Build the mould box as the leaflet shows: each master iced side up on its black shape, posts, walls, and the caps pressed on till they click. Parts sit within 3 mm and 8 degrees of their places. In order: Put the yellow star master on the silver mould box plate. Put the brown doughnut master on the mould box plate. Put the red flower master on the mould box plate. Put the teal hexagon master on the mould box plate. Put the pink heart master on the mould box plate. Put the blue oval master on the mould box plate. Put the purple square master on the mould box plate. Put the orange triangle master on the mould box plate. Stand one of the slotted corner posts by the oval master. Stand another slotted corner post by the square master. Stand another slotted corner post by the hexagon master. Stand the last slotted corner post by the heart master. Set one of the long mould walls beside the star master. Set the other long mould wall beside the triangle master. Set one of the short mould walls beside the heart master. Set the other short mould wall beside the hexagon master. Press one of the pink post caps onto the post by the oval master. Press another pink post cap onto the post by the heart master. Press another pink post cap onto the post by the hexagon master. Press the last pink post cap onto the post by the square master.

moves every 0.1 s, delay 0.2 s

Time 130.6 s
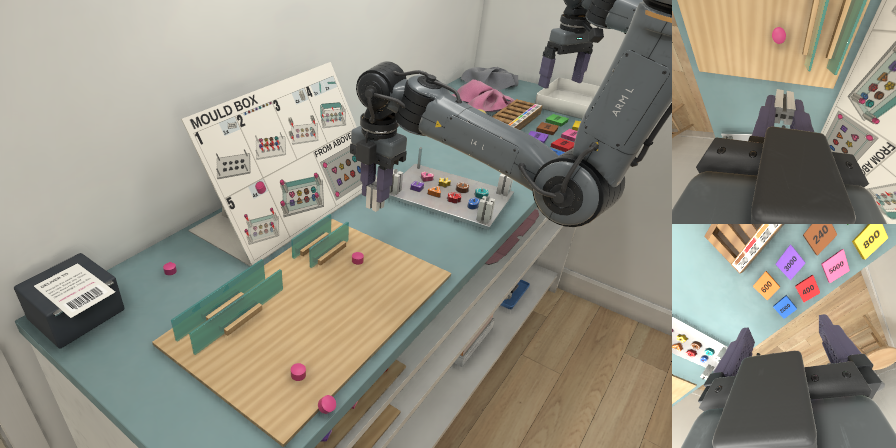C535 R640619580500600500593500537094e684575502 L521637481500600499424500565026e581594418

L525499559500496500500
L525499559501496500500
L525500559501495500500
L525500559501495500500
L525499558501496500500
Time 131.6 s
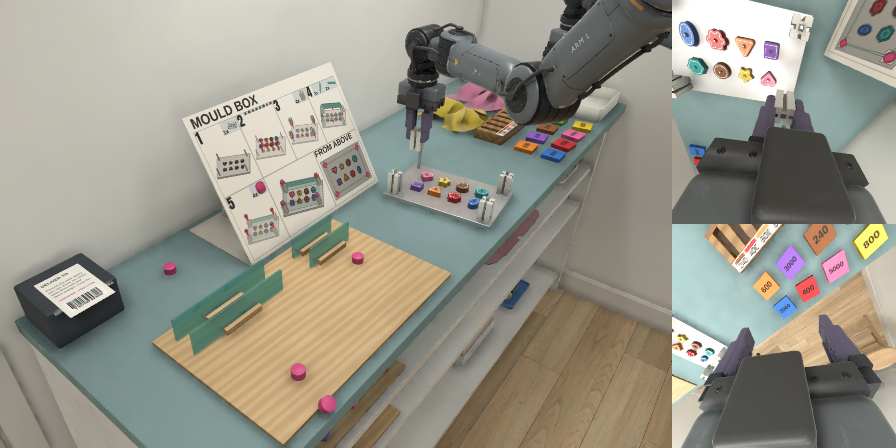C535 R640618580500600500593500537094e684575502 L549637544501600499416501554026e581573463

L501505502
L500503501
L500502501
L500502500
hold
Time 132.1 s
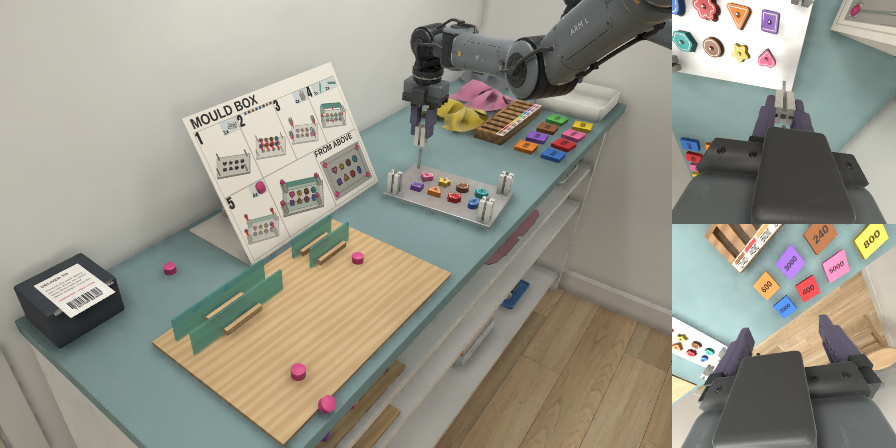C535 R640619580500600500593500537094e684575502 L551639549501600499416501554026e582571466

hold
L500500500
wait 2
L500501500
hold
L501502500
L501503500
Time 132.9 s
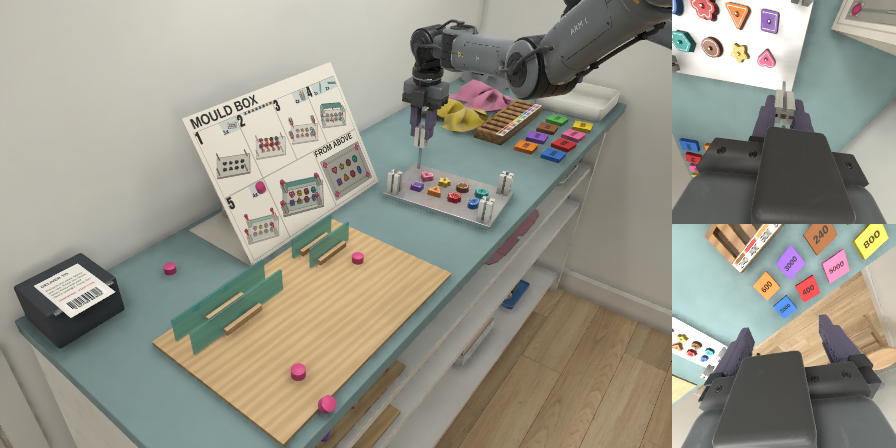C535 R640619580500600500593500537094e684575502 L551640548501600499416501554026e582571466

L500504500
L500504500
L500504500
L500504500
hold
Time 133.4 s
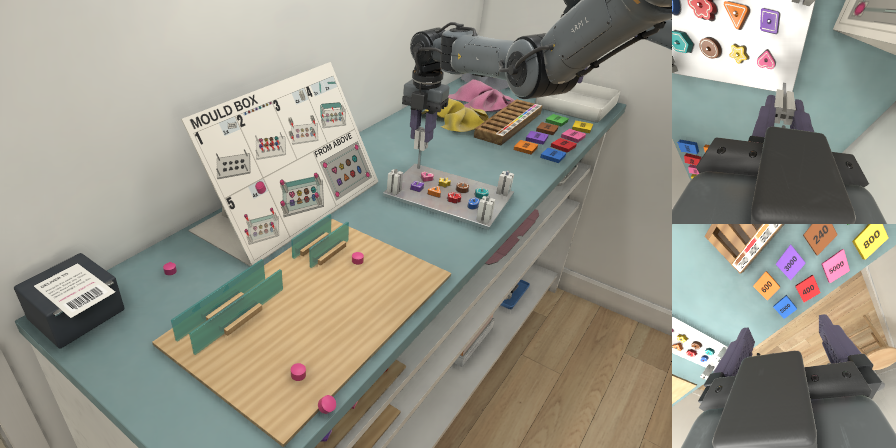C535 R640619580500600500593500537094e684575502 L551642548501600499416501554026e582570467

hold
L500500500
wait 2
L500501500
L500504500
L500509500
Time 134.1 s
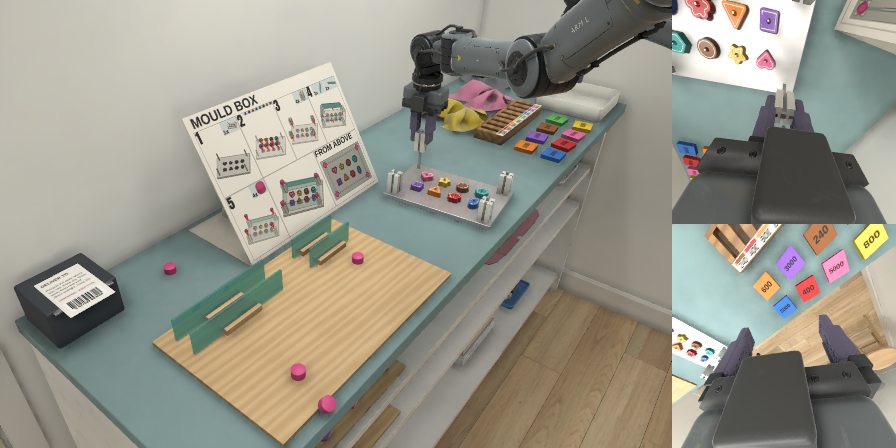C535 R640619580500600500593500537094e684575502 L551643548501600499416501554026e582570467

L500513501
L500516500
L500518500
L500517500
L500515500
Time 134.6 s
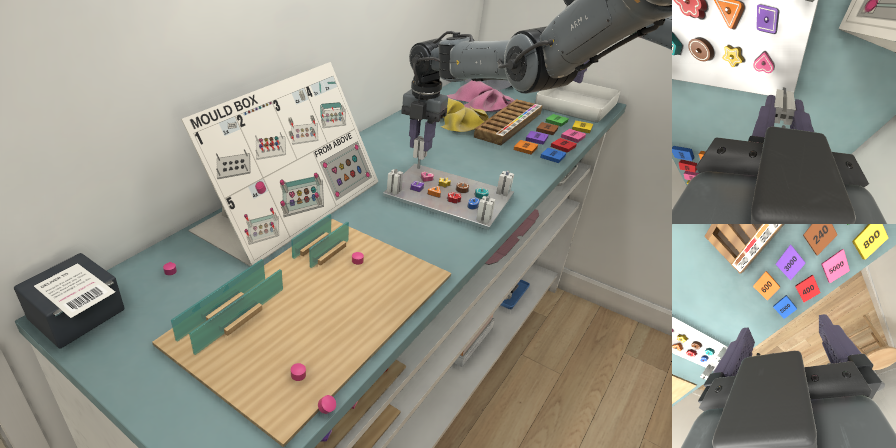C535 R640619580500600500593500537094e684575502 L551650548501600499416501554026e581567470

L500510500
L500505500
hold
hold
L500500500500500500515
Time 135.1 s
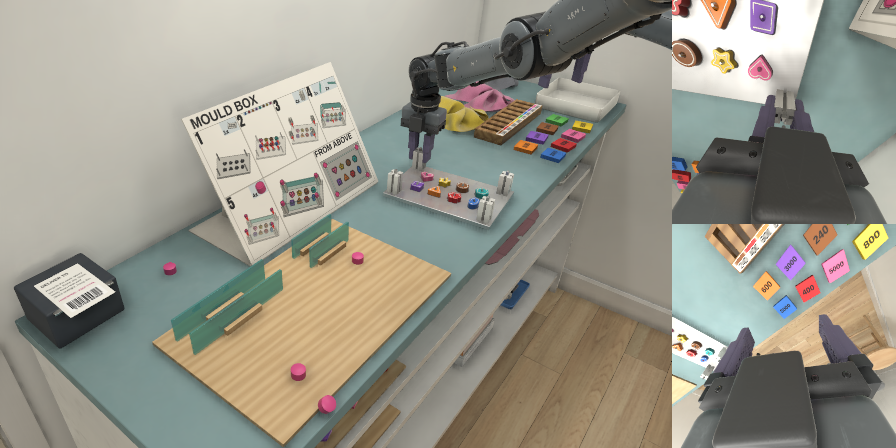C535 R640619580500600500593500537094e684575502 L551655549501600499416501554026e580564472

L500500500500500500506
hold
hold
hold
hold
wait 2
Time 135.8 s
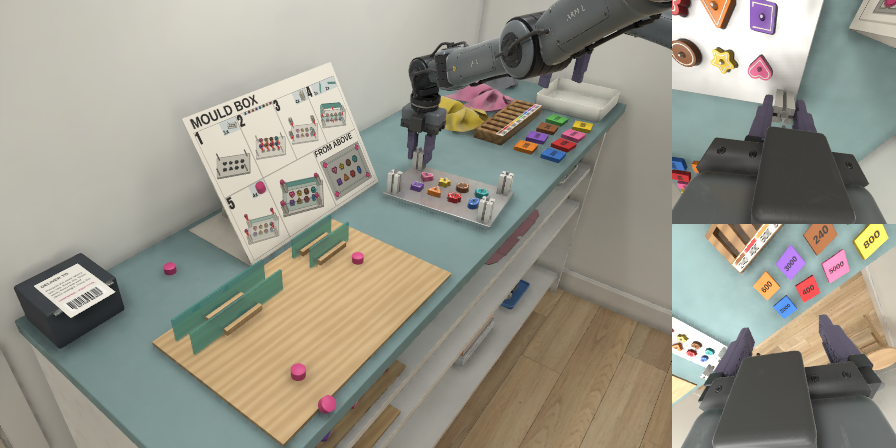C535 R640619580500600500593500537094e684575502 L551655549501600500416501554032e580564472

L499495500
L499489499
L497479496e505521481
L492472489e502526476
L482478477e498525472
L474487467500501500486e494525469
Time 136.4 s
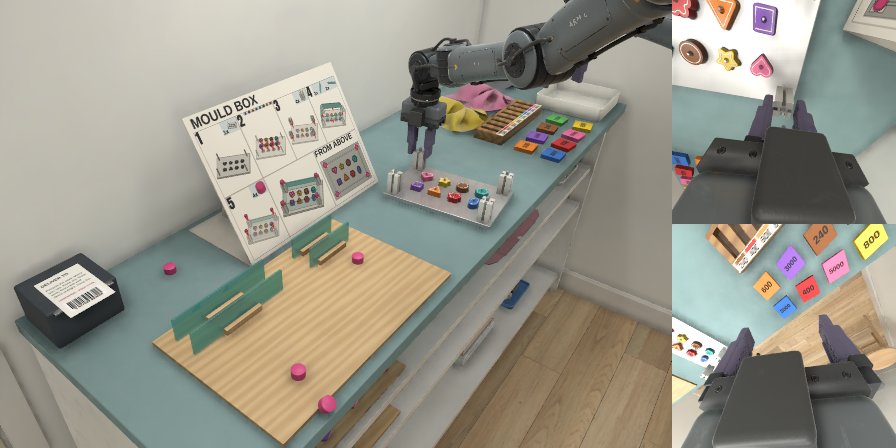C535 R640619580500600500593500537094e684576502 L550648547500600500416500554032e581572465

L467495457e491524465
L463499452500501500500
L461501451500502500500
L461501452499502500500
L462500452
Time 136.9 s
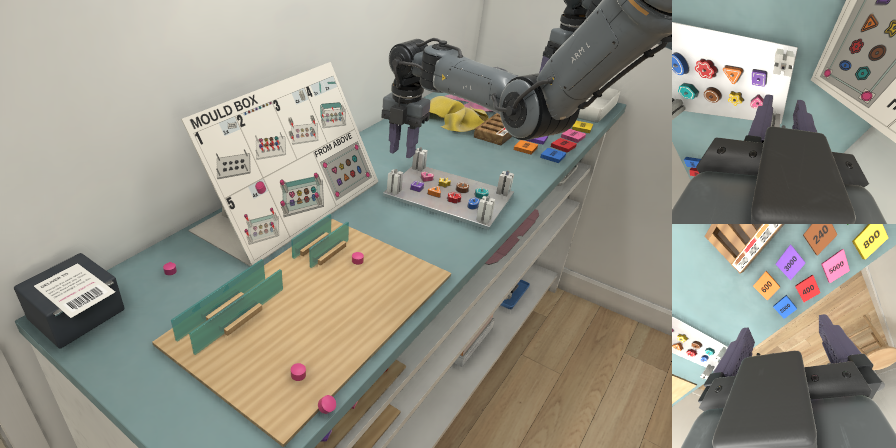C535 R640619580500600500593500537094e684576502 L533643526500600501417500555031e577584446

L462500452500501500500
L462501452500502500500
L462500452
L461500452499501501500
L462500452499502500500
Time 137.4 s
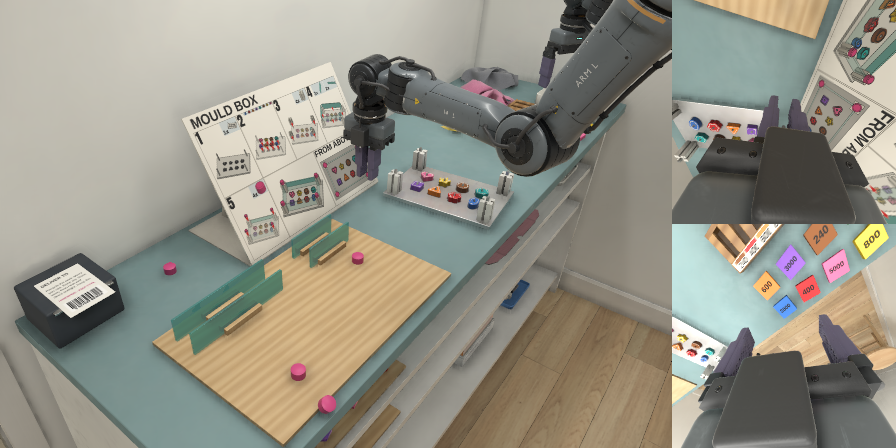C535 R640619580500600500593500537094e684576502 L512643500501600500418500558018e573589433

L463500452500502500500
L463500452
L462500452500501500500
L461500452500502500500
L462500453
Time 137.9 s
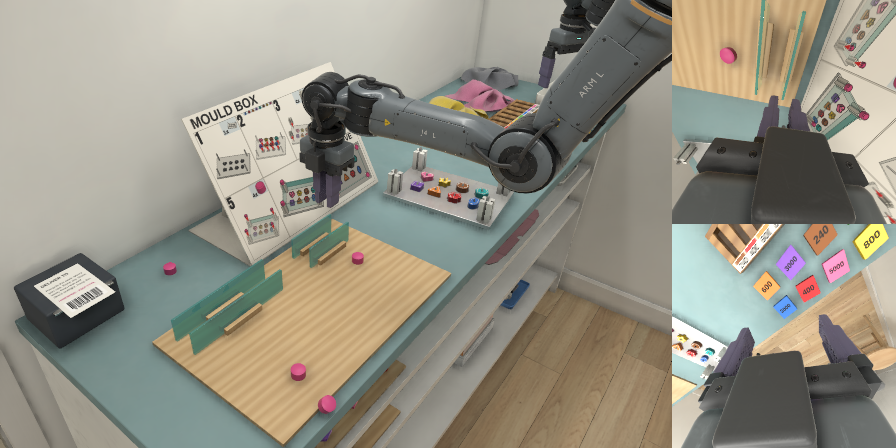C535 R640619580500600500593500537094e684576502 L491643473500600500420500560018e567589425

L463500453499501501500
L463499452499501501500
L463499453500501500500
L467500459500501500500
L473500467
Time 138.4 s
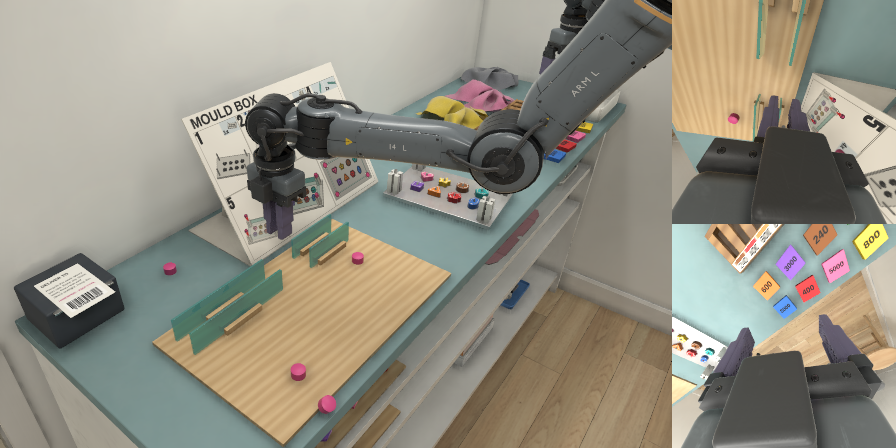C535 R640619580500600500593500537094e684576502 L469643447500600500422500562018e554584420

L483500479
L492500489
L498502496
hold
L500502500
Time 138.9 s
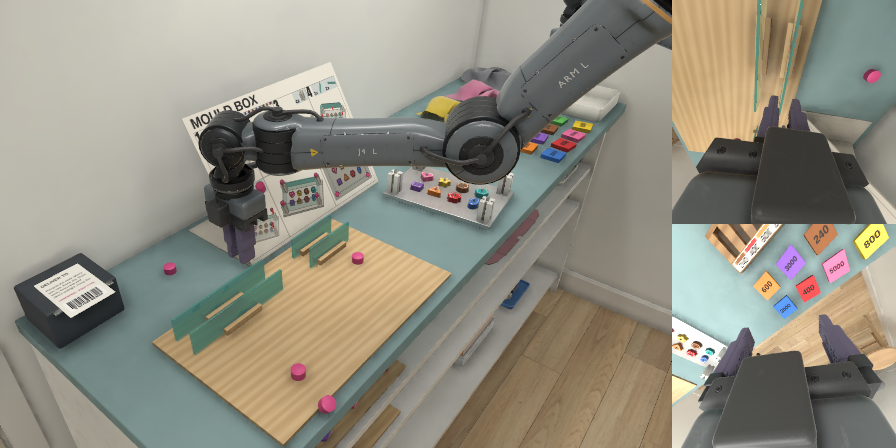C535 R640619580500600500593500537094e684576502 L459643434500600500422500563018e547580417

hold
L500501500
hold
hold
L500501500
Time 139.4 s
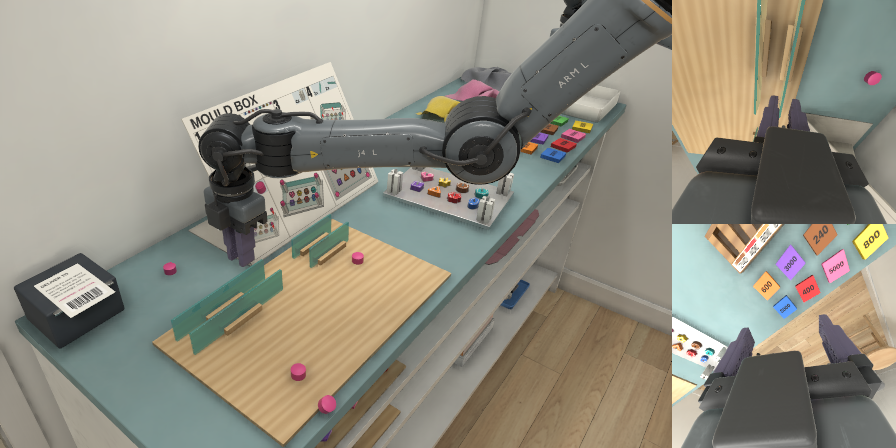C535 R640619580500600500593500537094e684576502 L459644433500600500422500563018e547580417

hold
L500500500
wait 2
L498501497
L495503493
L488509485
L483517479
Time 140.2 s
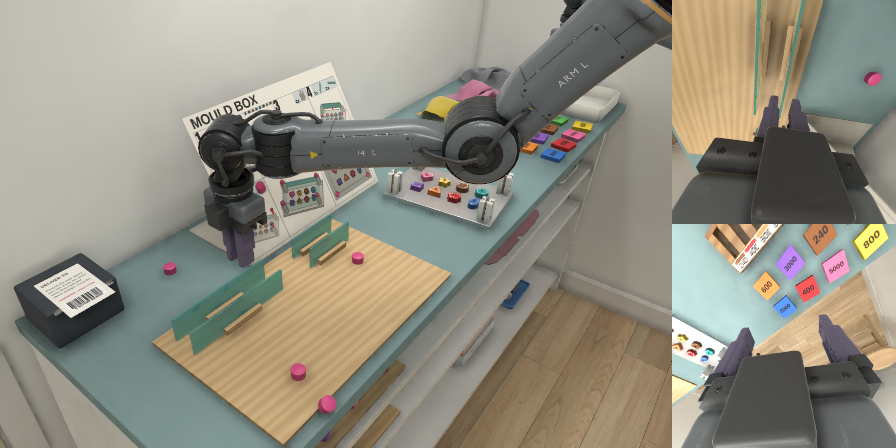C535 R640619580500600500593500537094e684576502 L458645433500600500422500563018e546579417

L483522480
L488523485
L494517492
L498510497
hold
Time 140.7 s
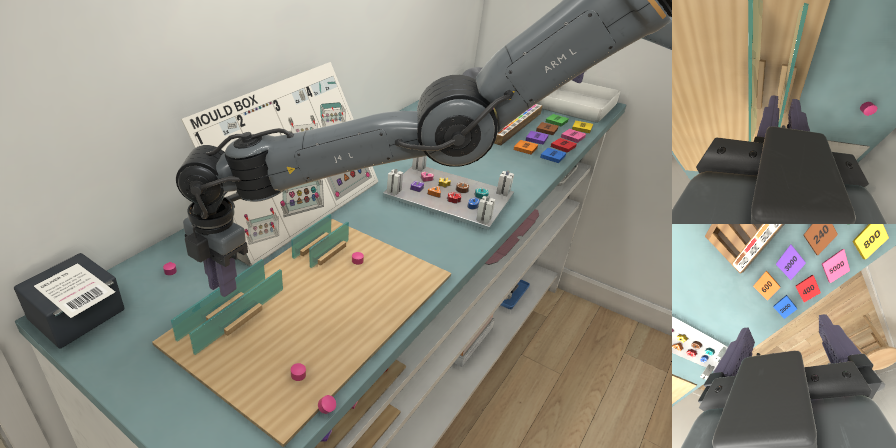C535 R639619580500600500593500537094e684576502 L451655423501600500422500563018e535569414

L500501500
L500501500
L500501500500500500482
hold
hold
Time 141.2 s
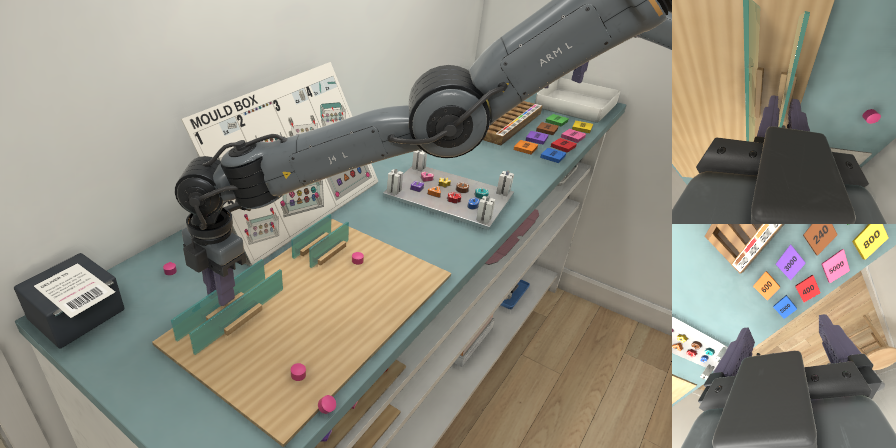C535 R640619580500600500593500537094e684576502 L451657423500600500422500563018e534568414

hold
hold
hold
hold
hold
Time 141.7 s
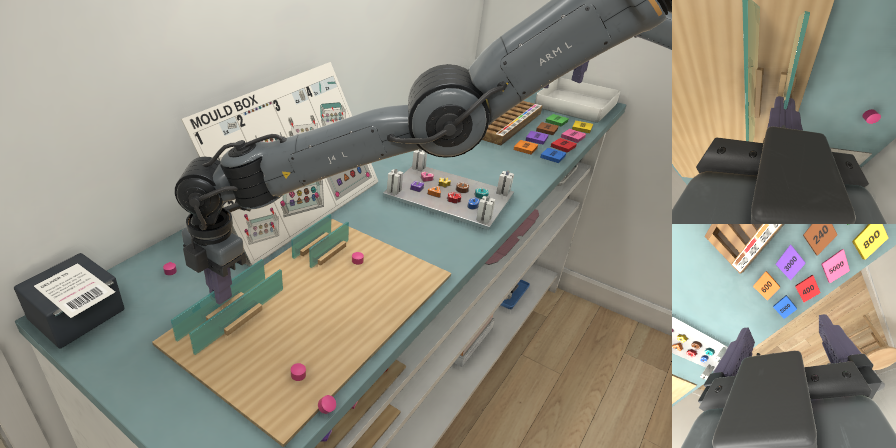C535 R640619580500600500593500537094e684576502 L451657423500600500422500563003e534568414

L500496500
L500489501
L503476504500501500500
L509466509500503500500
L521466518500507500500
L532471528500512500500
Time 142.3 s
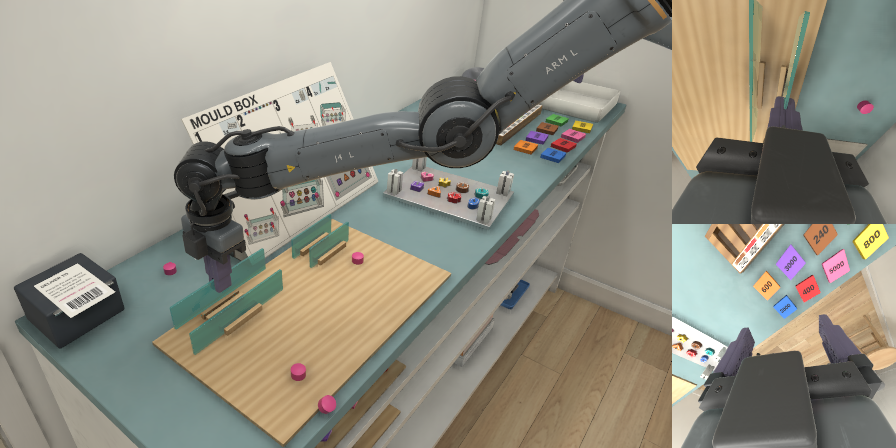C535 R640619580500600500593500537094e684576502 L452647425500600500423500564003e541575415

L540483536500515499500
L544493540500516499500
L545499542500517499500
L546500542500518499500
L545500542500517500500
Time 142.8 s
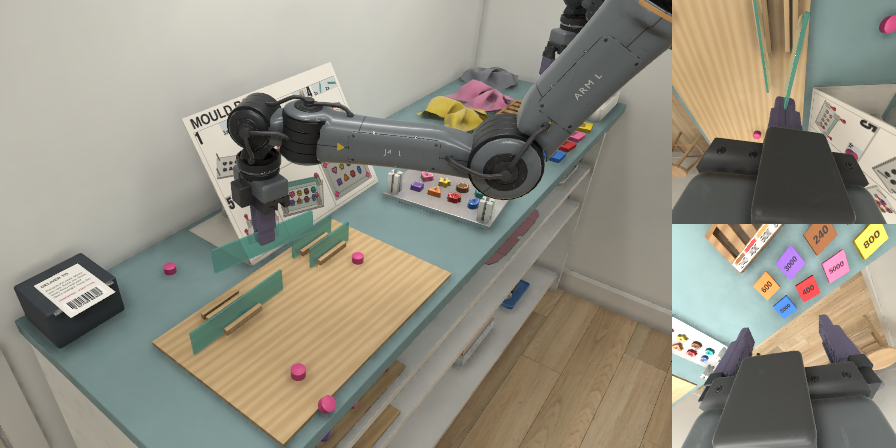C535 R640619580500600500593500537094e684575502 L474638444500600500444500583003e561588418

L545501542500517500500
L545501542500517499500e527507510
L545500542500517499500
L545500542501517499500
L545501541501517499500
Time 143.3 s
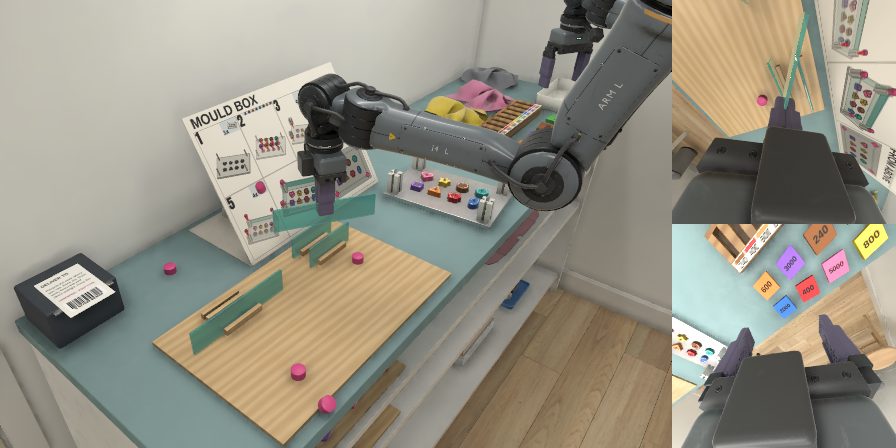C535 R640619580500600500593500537094e684575502 L496638464499600499470500595003e574592420

L545500541500517500500
L545500541500517500500
L544500541500517499500
L544500541500517499500
L544500542500517500500
